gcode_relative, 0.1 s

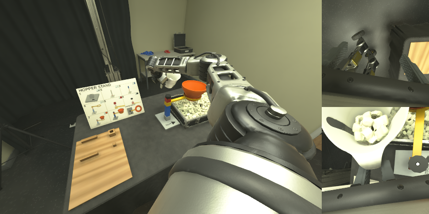R 501 -624 294, 15 -62 -77, -95 13 -30, 21. L 303 274 306, 0 0 -100, 75 -66 0, 110. Base. Camera 93 -69 617, 48 -63 -61, -80 -61 0

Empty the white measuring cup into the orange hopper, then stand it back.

T1 G91 G1 X-3.4 Y-19.7 Z9.4 A-0.5 B-4.5 C-3.4 S0.0
